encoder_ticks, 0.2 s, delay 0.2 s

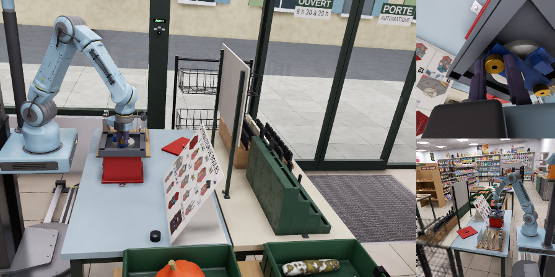R joints 24 21 -13 114 -8 52 79, 422 -245 984, 0 -1 -100, -73 68 -1, 22. Torso joints 501. Base. Camera 433 -1578 1625, 22 88 -42, 98 -20 9
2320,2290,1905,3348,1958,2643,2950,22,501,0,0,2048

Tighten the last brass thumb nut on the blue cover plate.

2233,2299,1778,3354,2023,2651,3433,1,502,0,0,2048
